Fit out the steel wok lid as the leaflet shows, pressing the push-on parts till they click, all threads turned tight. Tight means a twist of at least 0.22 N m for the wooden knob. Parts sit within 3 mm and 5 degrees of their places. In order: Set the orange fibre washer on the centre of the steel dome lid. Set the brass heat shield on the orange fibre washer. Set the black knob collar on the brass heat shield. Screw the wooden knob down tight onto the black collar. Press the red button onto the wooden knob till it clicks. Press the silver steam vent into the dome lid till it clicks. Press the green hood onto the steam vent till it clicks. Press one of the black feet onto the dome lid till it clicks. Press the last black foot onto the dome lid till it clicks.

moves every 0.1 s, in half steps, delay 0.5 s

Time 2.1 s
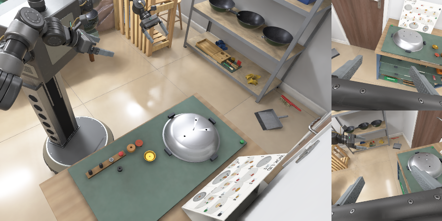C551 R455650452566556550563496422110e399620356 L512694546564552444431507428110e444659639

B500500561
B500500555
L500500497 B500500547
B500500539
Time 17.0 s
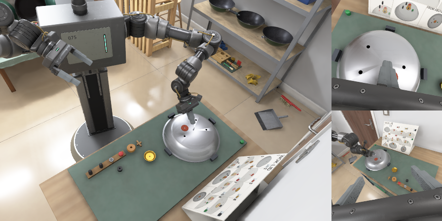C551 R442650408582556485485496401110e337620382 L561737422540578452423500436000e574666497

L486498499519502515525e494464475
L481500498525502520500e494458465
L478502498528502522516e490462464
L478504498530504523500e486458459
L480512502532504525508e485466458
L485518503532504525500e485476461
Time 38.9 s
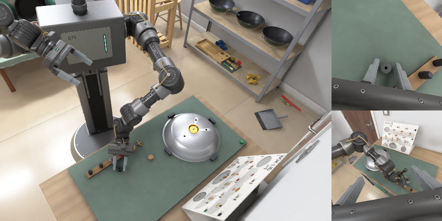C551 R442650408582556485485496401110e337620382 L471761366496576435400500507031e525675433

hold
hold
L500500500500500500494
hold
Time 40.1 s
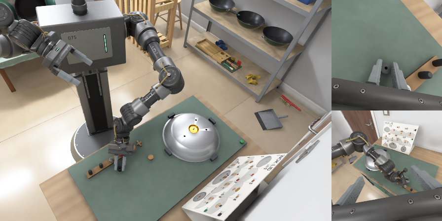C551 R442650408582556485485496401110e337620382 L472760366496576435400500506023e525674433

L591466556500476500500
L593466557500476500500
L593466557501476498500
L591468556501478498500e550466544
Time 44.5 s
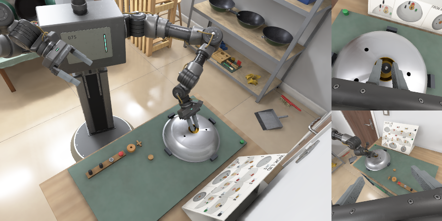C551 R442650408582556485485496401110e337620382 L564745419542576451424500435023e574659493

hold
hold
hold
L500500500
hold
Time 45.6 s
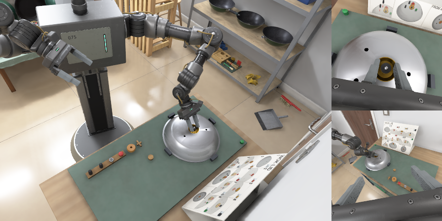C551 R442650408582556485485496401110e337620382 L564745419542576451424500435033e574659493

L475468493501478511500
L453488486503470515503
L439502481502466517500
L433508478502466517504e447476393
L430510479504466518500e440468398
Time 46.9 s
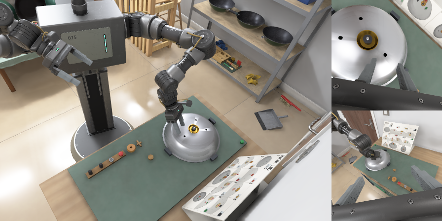C551 R442650408582556485485495401110e337620382 L543739412541587471461488409048e556644459

L429506480502468517503
L429510480501468518500
L432510480502466520500
L432512480502466520500
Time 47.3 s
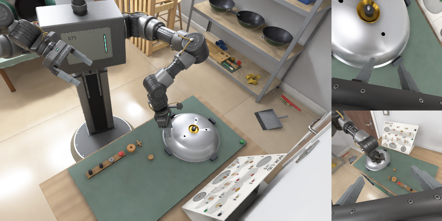C551 R442650408582556485485496401110e337621382 L529740408535592481486486402055e545641448

L432514480501466518504
L432518480501466518500
L434518481502468517500e469522478
L434522481502468517500
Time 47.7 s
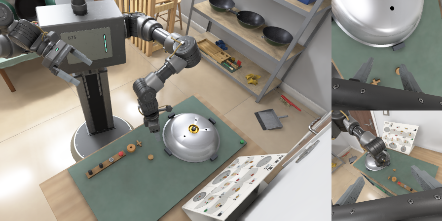C551 R442650408582556485485496401110e337620382 L514741404527596490511486402061e536642441

L436524481501468518500
L445522483501472516500
L455518486500476513500
L469514491501484508500
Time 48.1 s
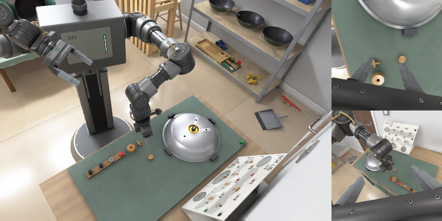C551 R442650408582556485485496401110e337620382 L500744400516599496537491407065e531648436

L482510494501490506500
L491504498
L497502500499498502500
L500500500
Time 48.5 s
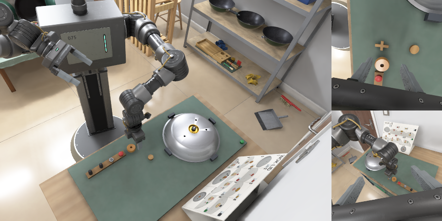C551 R442650408582556485485496401110e337620382 L488749396505600500557497418065e525654432

hold
hold
L500506500500500500497
L500514503500500500494
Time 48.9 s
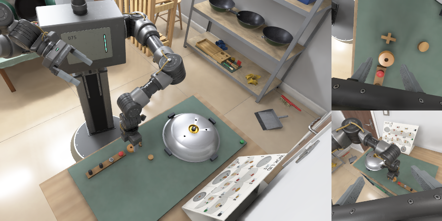C551 R442650408582556485485496401110e337620382 L483751394500600501564500423065e524657431

L500526503
L502534501500500500497
L502536501
L500532500
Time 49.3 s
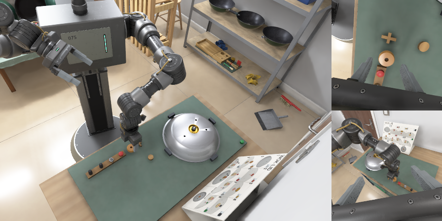C551 R442650408582556485485496401110e337620382 L483751394500600500564500423065e524657431

L500524500
L499518502
hold
hold
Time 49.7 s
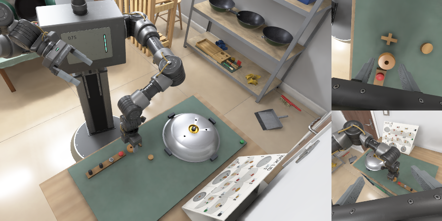C551 R442650408582556485485496401110e337620382 L483756394500600500564500423057e524660431

hold
L500500500500500500460
L500500500500500500460
L500500500500500500460
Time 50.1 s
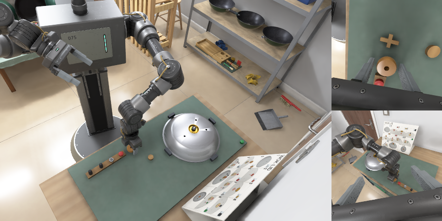C551 R442650408582556485485496401110e337620382 L483761395500600500564500423057e523664431

L500500500500500500460
L500500500500500500490
L500500500500500500490
L500500500500500500490
hold
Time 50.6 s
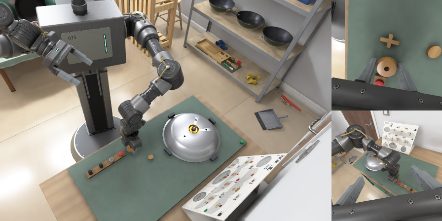C551 R442650408582556485485496401110e337620382 L483762394500600500564500423044e523665431

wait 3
L500490500
L502480501500498500500
L504470501500488500500e508478503
L511468506500480500500e515476504
L528470509500472500500e529482515
L547476514500466500500e543484523
L559480518500462500500
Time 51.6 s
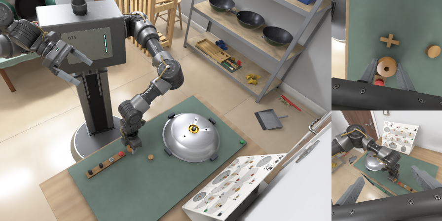C551 R442650408582556485485496401110e337620382 L483761394500600500564500423043e523664431

L562480521500462500500
L561480519500462500500e548482532
L559480518502462501500e538472529
L556480519502462501500e541472532
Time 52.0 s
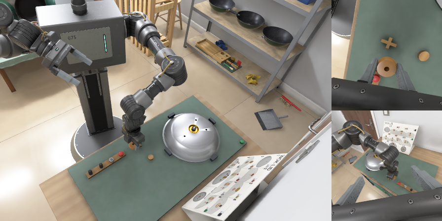C551 R441650408582556485485496401110e337620382 L487754396500600500575500434043e526660432

L561480519501462498500
L561480519500462500500
L561482519500464500500
L561480519500462500500
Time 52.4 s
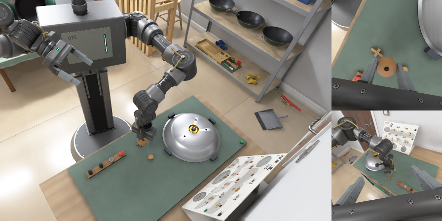C551 R442650408582556485485496401110e337620382 L499751400500600500590500457043e537657439

L559480518501462498500
L559480518501462498500e533478539
L559480518500462500500e526468535
L559480518500462500500e528470539
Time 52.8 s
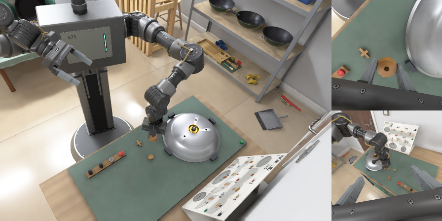C551 R442650408582556485485496401110e337620382 L512747404500600500599500483043e545653446

L559478518500462500500
L561480519500464500500
L561482519500464500500
L561486519500462500500
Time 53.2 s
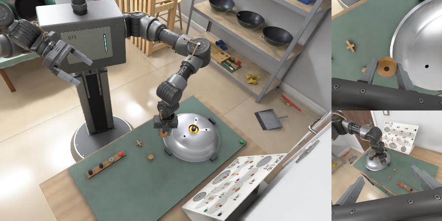C551 R442650408582556485485496401110e337620382 L524743407500600500600500510043e553651454

L561488519501462498500
L562490518501462498500
L561492519500462500500
L559496518500462500500e518500532
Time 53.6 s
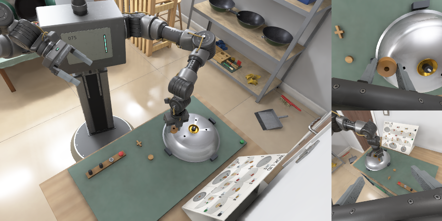C551 R442650408582556485485496401110e337621382 L536738411500600500594500535043e558647462

L559498518500464500500e517500531
L553500516500468500500e513500525
L542504515500474500500
L528502509500482497500
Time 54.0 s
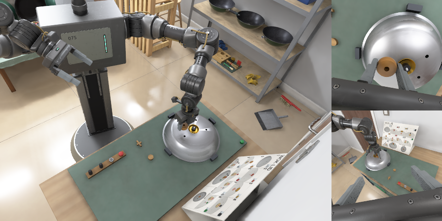C551 R442650408582556485485496401110e337621382 L549736415500600500580500559043e563647469

L516502505500490497500
L509500502500494500500
hold
L500498500500500500500
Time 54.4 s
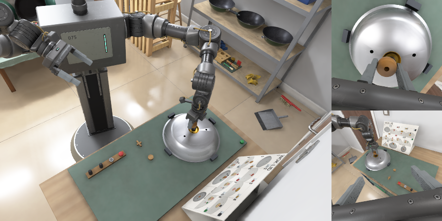C551 R442650408582556485485496401110e337620382 L560736419499600500563500577043e566647475

hold
hold
L499506502
L498512503
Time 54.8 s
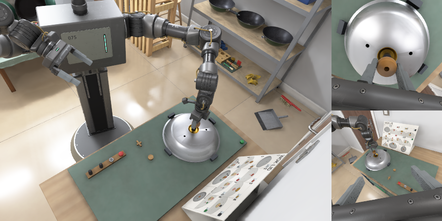C551 R442650408582556485485496401110e337620382 L563736420500600500558500582043e567648477

L498514503
L500510500
L500510500
L498512499
L498512499
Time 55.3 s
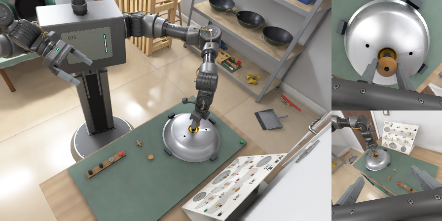C551 R442650408582556485485496401110e337620382 L563737420500600500558500582043e567648477

L500510500
hold
hold
L502504501500546500500
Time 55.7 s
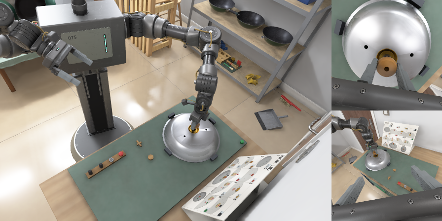C551 R442650408582556485485496401110e337620382 L563739420500600500558500582043e568649477

L502504501500592500500e497486498
L500504500500614500500
L500504500500618500500
L500504500500618500500e495480496
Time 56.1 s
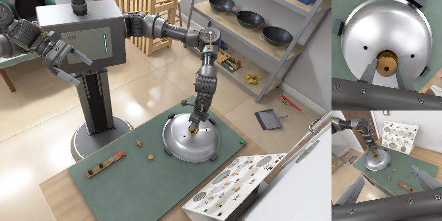C551 R442650408582556485485496401110e337620382 L563741420500600500558500581043e567650477

L500504500500618500500
L500504500500618500500e498494499
L499504502500618500500
L499504502500618500500e502504501
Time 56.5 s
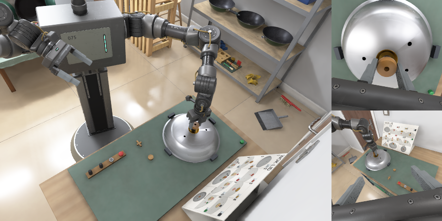C551 R441650408582556485485496401110e337621382 L563741420500600500594500534043e567648476

L499504502500618500500
L499504502500616500500
L499504502500618500500e502506501
L499504502500620500500
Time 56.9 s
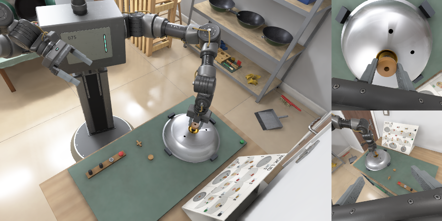C551 R442650408582556485485496401110e337620382 L563741420500600500589500454043e566645475

L499504502500620500500e502506501
L499504502500618500500
L499504502500618500500e500500500
L499504502500618500500e502506501
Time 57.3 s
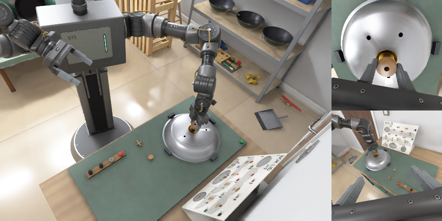C551 R442650408582556485485496401110e337620382 L563741420500600500526500403043e566645475

L499504502500618500500
L499504502500618500500e502506501
L499504502500618500500
L499504502500618500500e502506501
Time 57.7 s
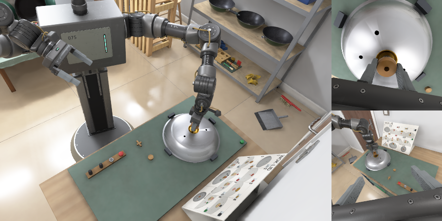C551 R442650408582556485485496401110e337620382 L563741420500600500446500416043e566645475

L500504503500618500500
L500504503500618500500
L500504503500618500500e502504501
L500504503500618500500
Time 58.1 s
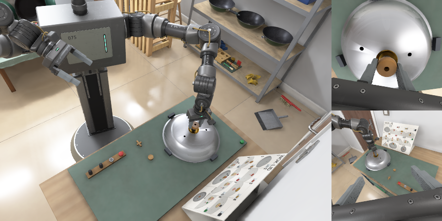C551 R442650408582556485485496401110e337620382 L563741420500600500401500483043e566645475

L500504503500618500500
L500504503500616500500
L500504503500610500500
L500504503500572500500
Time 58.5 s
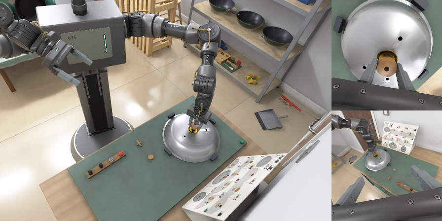C551 R442650408582556485485496401110e337620382 L563741420500600500421500561043e566645475

L500504503500532500500
hold
hold
L502504501500500500510
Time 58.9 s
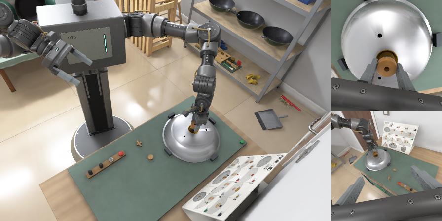C551 R442650408582556485485496401110e337620382 L563741420500600500491500600043e566644475

hold
hold
hold
hold
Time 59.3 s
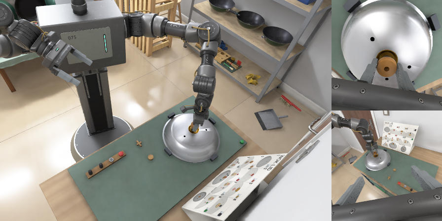C551 R442650408582556485485496401110e337620382 L563741420500600500514500599043e565642475

hold
L500502500500492500500
L497498500500454500500
L497498500500412500500
L500500500500388500500
L502502501500386500500
